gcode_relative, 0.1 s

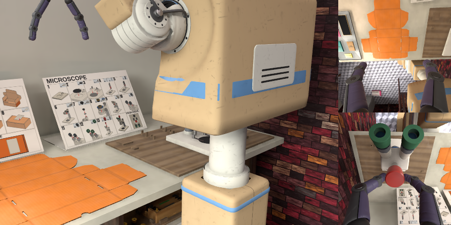R 310 -285 366, 1 0 -100, 4 100 0, 34, tips 0 -25 145, 0 25 146. L 351 290 438, 0 0 -100, 0 -100 0, 126, tips 0 75 146, 0 -74 147. Base. Camera -500 713 452, 70 -68 -24, -70 -72 1

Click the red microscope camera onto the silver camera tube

T1 G91 G1 X0.0 Y0.0 Z0.0 A0.0 B0.0 C0.0 S19.1
T1 M100 (thumb) 0.0 -17.3 9.6
T1 M100 (index) 0.0 25.1 16.9
